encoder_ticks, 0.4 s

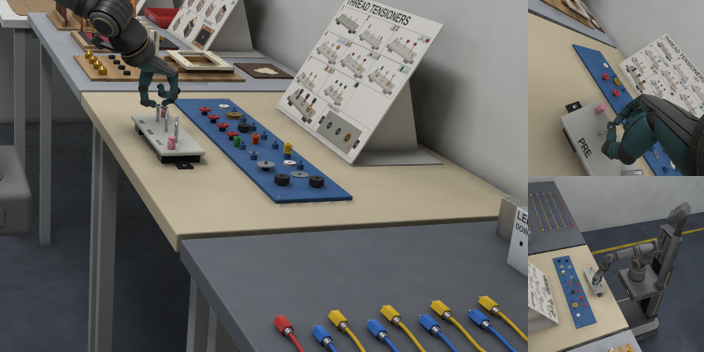R joints 69 -30 63 133 70 39 -66, 429 68 55, 5 1 -100, 95 29 5, 7, tips 15 25 90, 15 51 92, 6 37 57. Torso joints 439. Base. Camera 35 -1536 470, 34 89 -31, 94 -33 8
2829,1709,2765,3565,2843,2493,1296,7,15,25,90,15,51,92,6,37,57,439,0,0,2048

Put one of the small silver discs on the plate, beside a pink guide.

2837,1755,2803,3588,2875,2431,1249,3,14,27,89,15,47,91,6,37,57,439,0,0,2048
